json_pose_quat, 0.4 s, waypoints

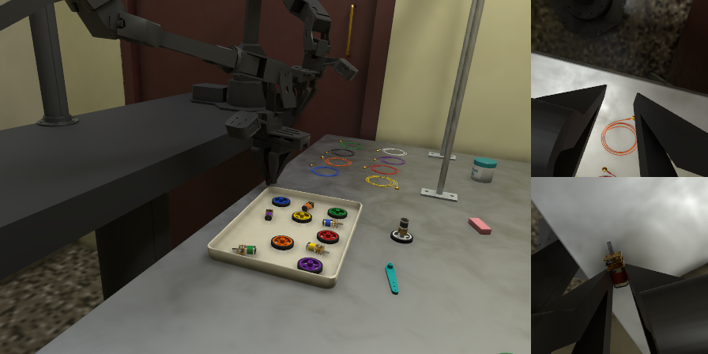R 327 42 24, -1 -1 -100, 97 -23 -1, 11. L 300 262 121, -15 -3 -99, 0 100 -3, 23. Camera 607 -623 296, -37 86 -35, 91 41 4
{"right": {"position": [0.327, 0.042, 0.024], "rotation": [0.002, 0.786, 0.619, -0.008], "gripper": 0.011}, "left": {"position": [0.300, 0.262, 0.121], "rotation": [0.074, -0.004, -0.997, 0.016], "gripper": 0.023}}

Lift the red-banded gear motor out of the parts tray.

{"right": {"position": [0.328, 0.044, 0.015], "rotation": [0.001, 0.787, 0.617, -0.006], "gripper": 0.001}, "left": {"rotation": [0.074, -0.004, -0.997, 0.015]}}
